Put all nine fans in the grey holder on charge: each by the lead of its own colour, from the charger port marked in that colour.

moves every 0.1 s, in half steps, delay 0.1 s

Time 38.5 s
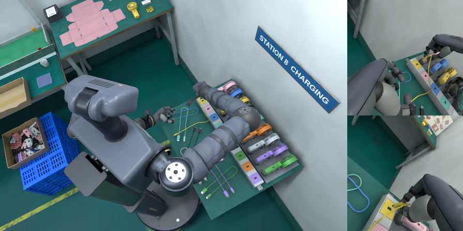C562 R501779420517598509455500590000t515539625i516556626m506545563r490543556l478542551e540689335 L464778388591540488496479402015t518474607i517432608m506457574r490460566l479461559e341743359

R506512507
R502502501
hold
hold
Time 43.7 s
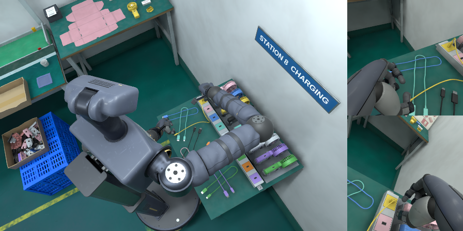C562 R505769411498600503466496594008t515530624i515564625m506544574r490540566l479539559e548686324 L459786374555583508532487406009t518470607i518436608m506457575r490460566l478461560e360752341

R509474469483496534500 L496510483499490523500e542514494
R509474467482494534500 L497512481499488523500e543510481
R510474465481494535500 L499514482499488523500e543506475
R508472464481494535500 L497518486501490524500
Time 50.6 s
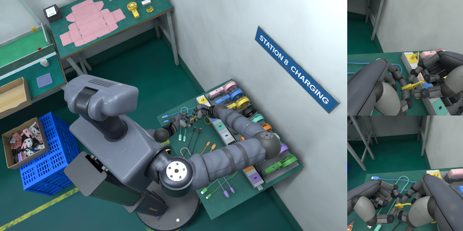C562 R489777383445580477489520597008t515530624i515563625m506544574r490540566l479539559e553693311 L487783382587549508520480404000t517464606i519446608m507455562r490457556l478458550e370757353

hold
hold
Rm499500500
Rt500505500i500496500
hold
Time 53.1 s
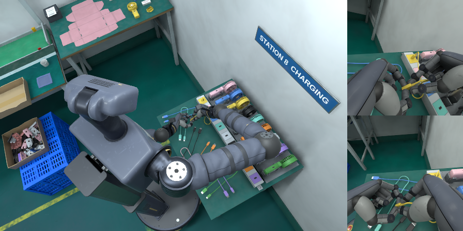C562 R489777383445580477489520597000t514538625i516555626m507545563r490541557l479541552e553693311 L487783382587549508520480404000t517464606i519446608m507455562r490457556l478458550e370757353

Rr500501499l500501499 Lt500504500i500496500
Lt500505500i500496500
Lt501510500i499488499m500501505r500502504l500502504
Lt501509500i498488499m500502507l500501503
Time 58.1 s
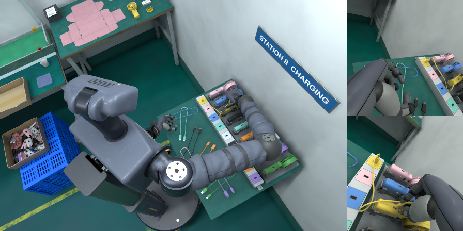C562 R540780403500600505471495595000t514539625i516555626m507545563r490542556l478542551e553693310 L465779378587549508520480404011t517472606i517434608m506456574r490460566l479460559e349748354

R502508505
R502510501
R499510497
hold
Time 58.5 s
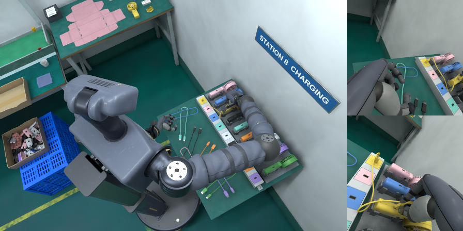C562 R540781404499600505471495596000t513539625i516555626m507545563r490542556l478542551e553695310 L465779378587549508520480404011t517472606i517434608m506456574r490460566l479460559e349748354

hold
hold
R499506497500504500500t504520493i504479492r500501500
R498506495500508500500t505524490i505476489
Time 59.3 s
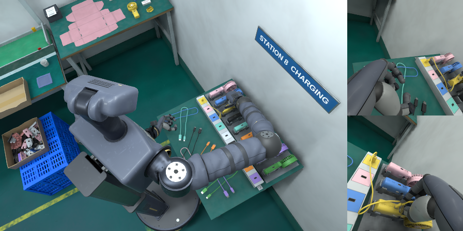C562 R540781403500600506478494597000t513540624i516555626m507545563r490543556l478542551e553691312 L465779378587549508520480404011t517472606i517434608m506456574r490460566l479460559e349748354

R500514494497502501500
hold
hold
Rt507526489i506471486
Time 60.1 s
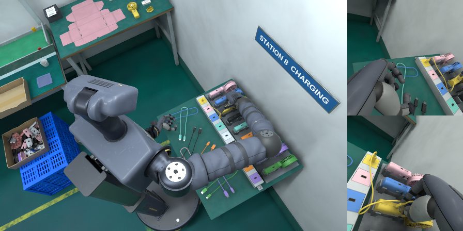C562 R540782403500600506478494597000t512541624i516555626m507545563r490543556l478542551e553690312 L465779378587549508520480404011t517472606i517434608m506456574r490460566l479460559e349748354

R499524491t509533483
R500524489
R502528490
R502528490
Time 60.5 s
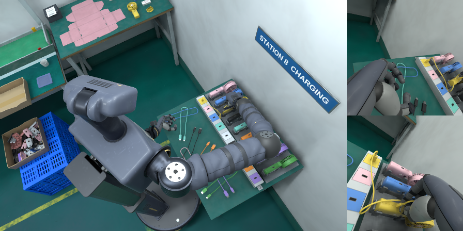C562 R539783403500600507478494597000t512541624i516555626m507545563r490543556l478542551e553691312 L465779378587548508520480404011t517472606i517434608m506456574r490460566l479460559e349748354

Rt507533483
hold
hold
R502514490t504518493i504481492 L496506509507500509500t500501500i500499500
R502504490t501500500i500499500 L489510515515500521500
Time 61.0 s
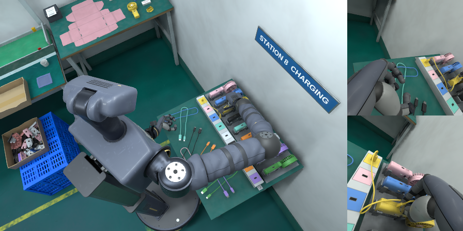C562 R539783403500600507478494597000t511542624i517556627m507545563r490543556l478542551e553692311 L465779378587549508520481404012t517472606i517434608m506456574r490460566l479460559e349748354

R501502492t500497500i496501499 L487508516518498525500
Rt500495500i492502499 L486506514516498524500
R502494496t500495500i497501499 L484506513516498524500
R501484498t501492501i499505499m500500502r500499502l500499501 L486504514518498525500e511506500
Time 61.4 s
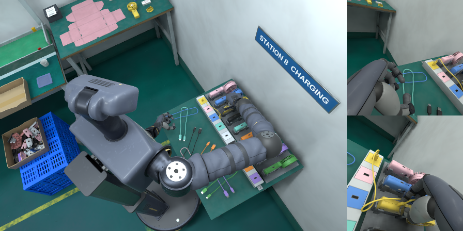C562 R540783402500600505478495597000t512539623i516560627m507545563r490543556l478542551e553691311 L461781382576563516523497403013t517473606i517433608m506456574r490460566l479460559e350749353

R499470497t502493501m500497505r500500504l501498505 L486506512517498527500e513508499
R493456495500498500500i499504498m500500505r500499504l500499504 L486506512515496526500e516508494
R480448485504494502500t502497500i499501499m500500503r500497504l501498504 L486504512516496524500
R467446475507488503500i500499500m500500502r500498504l500499504 L486504514515496526500
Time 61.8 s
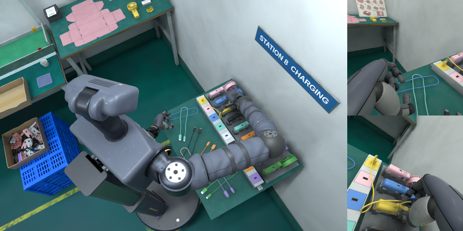C562 R539775401500600505477495597008t513532624i515565625m507544568r490542560l478540555e554686310 L458783385563574526524513404013t517473606i517433608m506456574r490460566l479460559e353750352

R462460471512480503500t501499500m499500502r500499505l501499504e513488453 L486504514513494527500
R462474471516472502500 L486504514511492526500
R462486471518468503500m500500502 L485506515509492525500
R463492469517468505500m500500502 L485506515506492526500
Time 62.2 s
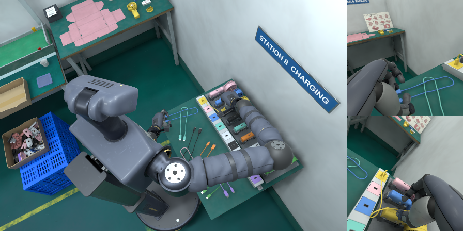C562 R530767395496599515461485591009t514530624i515564625m506544570r490540565l479539559e557684300 L453784388546582535524527407013t517473606i517433608m506456574r490460566l479460559e356752350

R463494469517466505500m500500502 L482506516504490528500
R464496472520466504500m500500502 L482508518497490527500
R464498472520468504500m500500502 L479508519492490525500
R464500472520468504500m500500502 L481508520486490522500e521508502
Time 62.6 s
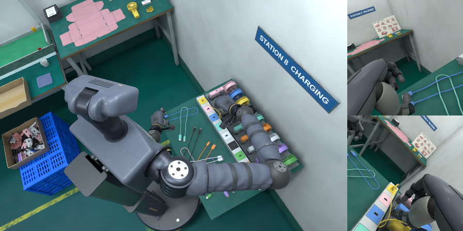C562 R522766389488596527441471576008t515530624i515564625m506543572r490540566l479539559e556698287 L449786392526589538525532409013t517473606i517433608m506456574r490460566l479460559e361754348

R461500473520466504500m500500502 L481510520481492520500
R461500473518466503500 L483512519475492518500
R462500471518468503500 L485512515474494515500
R461498469518468503500e490522487 L486512514473496513500
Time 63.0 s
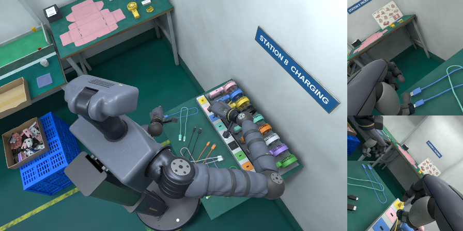C562 R513765383477591536426460554008t515530624i515564625m506543574r490540566l479539559e553707281 L444789396510596524526521406013t517473606i517433608m506456574r490460566l479460559e365755348

R457498467518466503500e491518490 L486516514472498510500
R457496469519468506500e490520492 L488520514475498509500
R455494468517470505500 L488530512480500507500
R459490468514474504500 L492534508487500505500
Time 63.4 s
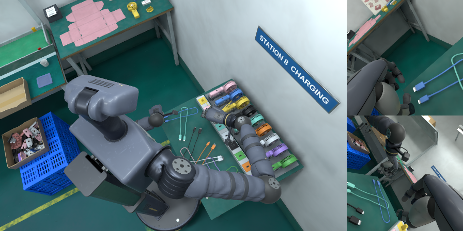C562 R504764376465584542417451528008t515530624i515564625m506543574r490540566l479539559e551712278 L441793398502600505527504404013t517473606i517433608m506456574r490460566l479460559e369756349

R474492478508484501500 L494524504495500502500
hold
L500500500500500500500
hold
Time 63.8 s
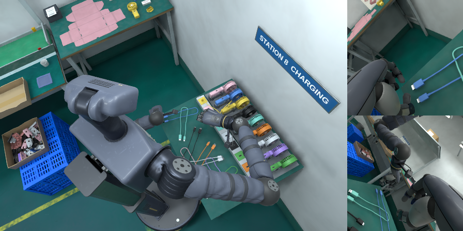C562 R499763372460581542415450517008t515530624i515564625m506543574r490540566l479539559e550713276 L440797399501600501527501404013t517473606i517433608m506456574r490460566l479460559e369756350

L499504502
L495522507e495500511
L492540514499500502500e492500525
L495542513e495498522
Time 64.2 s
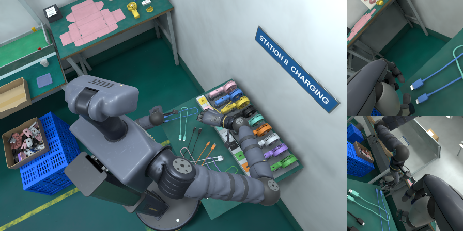C562 R499763372460581542415450517008t515530624i515564625m506543574r490540566l479539559e550713276 L439800400500600501527501404013t517473606i517433608m506456574r490460566l479460559e368757351

L498534510e499498513
L508518506e507502514
L516504504e514506519
L520500504e518506514
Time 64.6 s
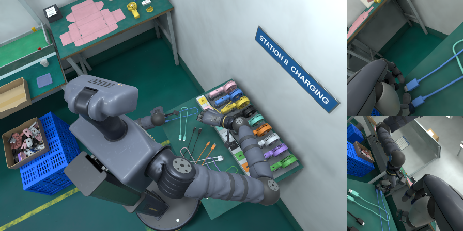C562 R499763372460581542415450518008t515530624i515564625m506543574r490540566l479539559e550713276 L440806402500600501527501404013t517473606i517433608m506456574r490460566l479460560e368757355

L517500505e518504508
L510504502
L502506501
hold
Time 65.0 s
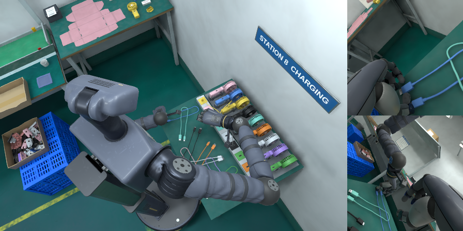C562 R499763372460581542415450518008t515530624i515564625m506543574r490540566l479539559e550713276 L443806403500600501527501404012t517472606i517433608m506456574r490460566l479460560e371757357

Lt501501501
hold
hold
hold
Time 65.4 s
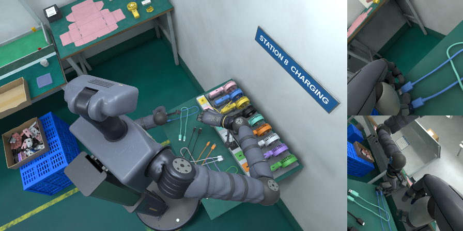C562 R499763372460581542415450518008t515530624i515564625m506543574r490540566l479539559e550713276 L443807403500600500527500404013t517472606i517434608m506456574r490460566l479460560e371757357

Lt501496501i500505500
Lt501495500
Li501505500
Li501505500
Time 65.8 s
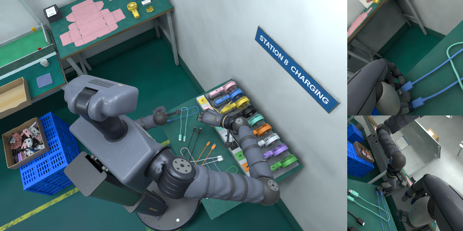C562 R499763372460581542415450518008t515530624i515564625m506543574r490540566l479539559e550713276 L443807402500600500527500404007t517469606i518438608m506456574r490460566l479460560e371757357

Li500505500
Lt500502499i500501499
Lt500499498i500502498m500500499r500500498l500500499
L501502498t501496498i501504497m500500497r500500497l500500497
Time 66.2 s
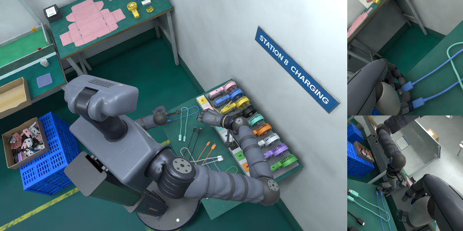C562 R499763372460581542415450518008t515530624i515564625m506543574r490540566l479539559e550713276 L443807403500600501527501404006t517469606i518440608m506456574r490460566l479460559e371757357

Lt501495499r500500497
Lt501495499i501506498m500500497r500500497l501500497
Lm500500497r500500497
Lt500495498m500500497r500500497l500500498
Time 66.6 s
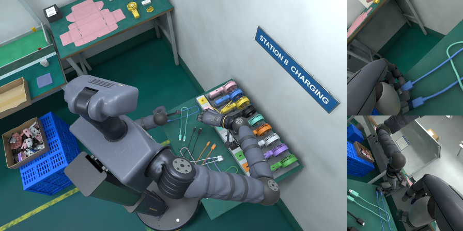C562 R499763372460581542415450518008t515530624i515564625m506543574r490540566l479539559e550713276 L443807402500600501527500404004t518467606i518440608m507456570r490460562l479460556e371757357

Li501507497m500500497r500500497l500500498
L499496502t500492497i501509496m500500497l500500498
L499480502t501487494i503514493m500500497r499499498l500499498
L500460500t501488494i503512493m500500497
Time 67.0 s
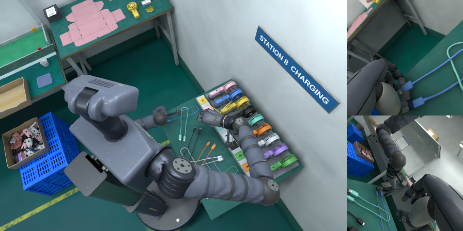C562 R499763372460581542415450518008t515530624i515564625m506543574r490540566l479539559e550713276 L443806402500600501527500404004t518467606i518441608m507456566r491460559l479460553e371757357

L503442499t500493496i500508495r500499498l500499498
L503430499502498501500t501494497i498507496m500499498r500499498e510502508
L503422499510498502500l500499499
L504420500519500501500t501493496r500498499
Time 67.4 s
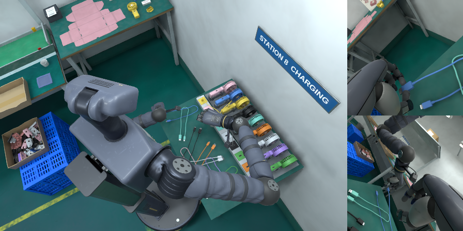C562 R499763372460581542415450518008t515530624i515564625m506543574r490540566l479539559e550713276 L443792402500600502527502404004t518467606i518441608m507455563r490459556l478459551e372758357

L505420498523500501500t500491495i501510494
L506420496525500502500t501490494i502511493
L508420497528500501500t501488494i503513493
L508422497532500502500t501487493i503514492e526506480
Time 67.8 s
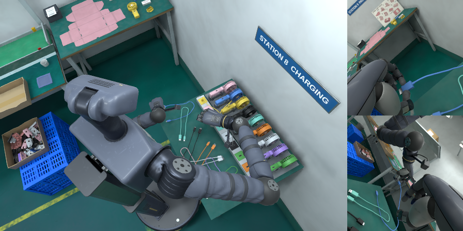C562 R499763372460581542415450518008t515530624i515564625m506543574r490540566l479539559e550713276 L444775402499598520527520406004t518467606i519441608m507455563r490457556l478458551e375758359

L508422497533500503500t501486492i502515490e527504457
R500500500 L509420495534500501500e525502450
L510422496536500502500e524500464
L510426498538500503500i503515491e522502500
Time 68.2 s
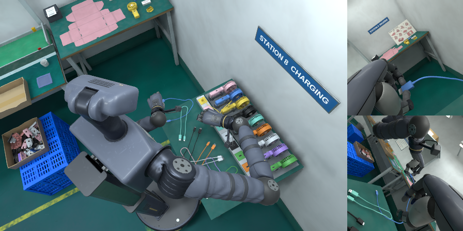C562 R499763372460581542415450518008t515530624i515564625m506543574r490540566l479539559e550713276 L446757402498590543527542414004t518467606i518441608m507455563r490457556l478458551e381759352

L510426498538500503500e520504530
L509428499536500502500e520504534
L510430498536500502500
L510432496536500502500
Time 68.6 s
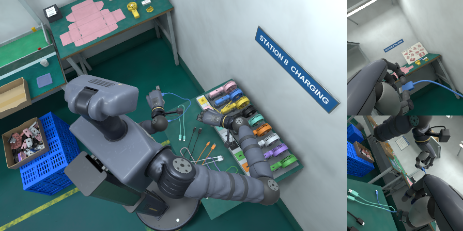C562 R499763372460581542415450518008t515530624i515564625m506543574r490540566l479539559e550713277 L448740403496575566526565429004t518467606i521441608m507455563r490457556l478458551e385760355

L510432496537500500500
L510432498538500503500
L507432499536500502500
L507432499536500502500e517498537
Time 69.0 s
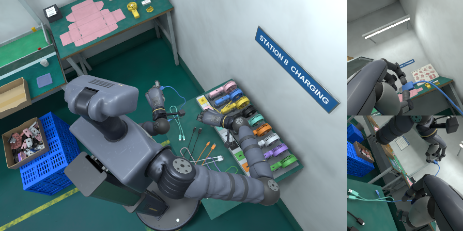C562 R499763372460581542415450518008t515530624i515564625m506543574r490540566l479539559e550713277 L450724402495553584525583449004t518467606i521441608m507455563r490457556l478458551e390760360

L507432499536500502500t501487493
L509430499536500502500t501491496i499511494
L507430499537500500500t501495497i499508495m500500499
L508428497537500500500
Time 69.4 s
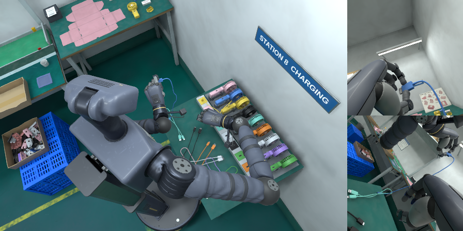C562 R499763372460581542415450518008t515530624i515564625m506543574r490540566l479539559e550713277 L452707403494529596524593473004t518467607i518441609m507455563r490457556l478458551e394760367

L507426499536500502500i502507496
L507422499536500502500t500494497
L504422500536500502500
L504424500532500501500e521484554
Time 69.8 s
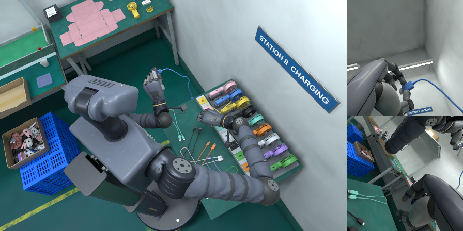C562 R499763372460581542415450518008t515530624i515564625m506543574r490540566l479539559e550713277 L453689402494502600523597500004t519467606i519441608m507455562r490457556l478458551e398758376

L504430500528500501500i501508495m500500501
L503438499523500501500
L500448500517500501500i500507496
L498460499511502500500
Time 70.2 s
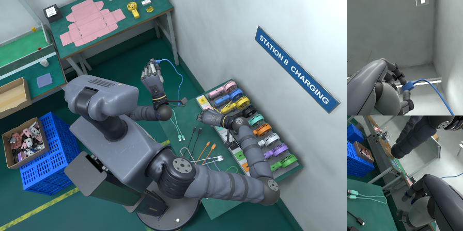C562 R499763372460581542415450518008t515530624i515564625m506543574r490540566l479539559e550713277 L454674402494482598522596519004t519467606i519441608m507455563r490457556l478458551e402754386

L500480500506502500500
L500496500
hold
hold
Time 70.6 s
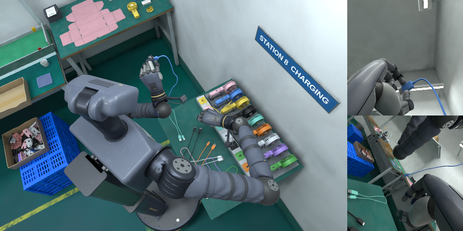C562 R499763372460581542415450518008t515530624i515564625m506543574r490540566l479539559e550713277 L454670402495478598522595522005t519467606i518441608m507455563r490457556l478458551e404753389

hold
hold
hold
hold
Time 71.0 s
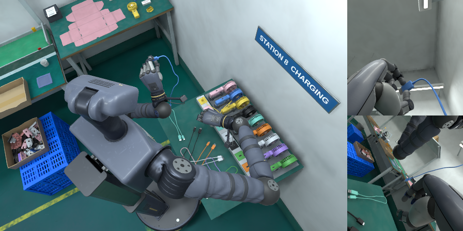C562 R499763372460581542415450518008t515530624i515564625m506543574r490540566l479539559e550713277 L454670402495478598522595522005t519467606i518441608m507455563r490457556l478458551e404753389

hold
hold
hold
hold
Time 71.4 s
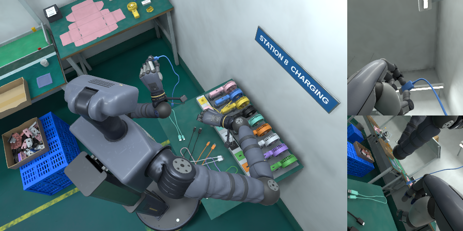C562 R499763372460581542415450518008t515530624i515564625m506543574r490540566l479539559e550713277 L454670402495478598522595522005t519467606i518441608m507455563r490457556l478458551e404753389

hold
hold
hold
hold
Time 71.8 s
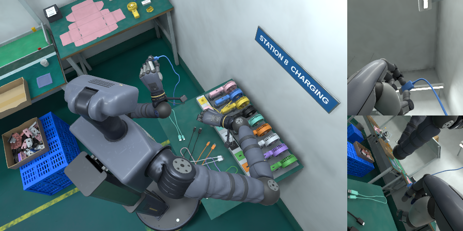C562 R499763372460581542415450518008t515530624i515564625m506543574r490540566l479539559e550713277 L454670402495478598522595522005t519467606i518441608m507455563r490457556l478458551e404753389

hold
Lt499494497
hold
hold
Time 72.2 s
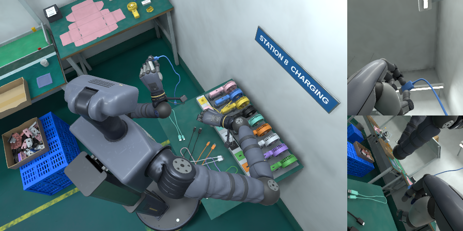C562 R499763372460581542415450518008t515530624i515564625m506543574r490540566l479539559e550713277 L454670402495478598522595522004t518467606i518441608m507455563r490457556l478458551e404753389

hold
hold
hold
hold
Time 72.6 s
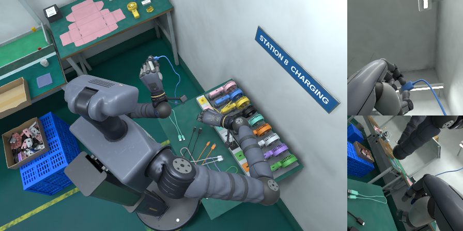C562 R499763372460581542415450518008t515530624i515564625m506543574r490540566l479539559e550713277 L454670402495478598522595522004t518467606i518440608m507455563r490457556l478458551e404753389

hold
hold
hold
hold
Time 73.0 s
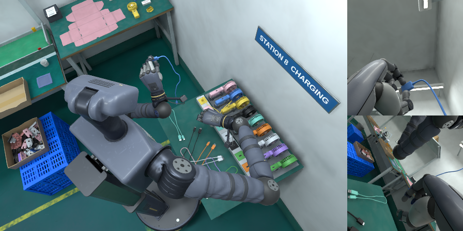C562 R499763372460581542415450518008t515530624i515564625m506543574r490540566l479539559e550713277 L454670402495478598522595522004t518467606i518440608m507455563r490457556l478458551e404753389

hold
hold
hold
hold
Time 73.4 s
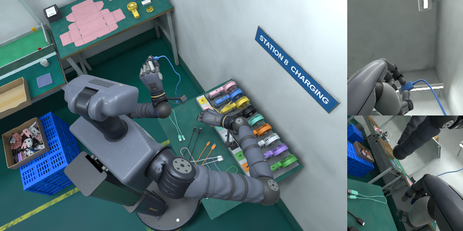C562 R499763372460581542415450518008t515530624i515564625m506543574r490540566l479539559e550713277 L454670402495478598522595522004t518467606i518440608m507455563r490457556l478458551e404753389

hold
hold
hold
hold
